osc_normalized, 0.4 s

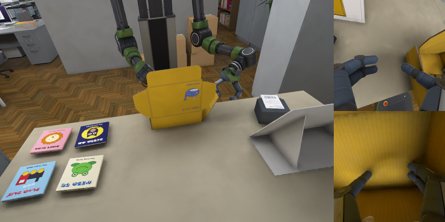R 489 -30 19, 0 -1 -100, 4 -100 1, 79, tips 0 -49 145, 12 47 147, -12 48 147. L 558 260 97, 59 -34 -74, -19 -94 28, 45, tips 0 32 129, 12 -30 130, -12 -31 130. Base. Camera 1246 -61 595, -80 4 -61, 11 99 -8

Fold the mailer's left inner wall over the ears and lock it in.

[0.000, 0.000, 0.000, 0.000, 0.000, 0.000, -0.34, 0.000, 0.000, 0.000, 0.000, 0.000, 0.000, 0.000, 0.000, 0.000, 0.007, -0.429, 0.075, 0.042, 0.009, 0.022, 0.28, 0.000, 0.000, 0.000, 0.000, 0.000, 0.000, 0.000, 0.000, 0.000, 0.000, 0.000, 0.000]
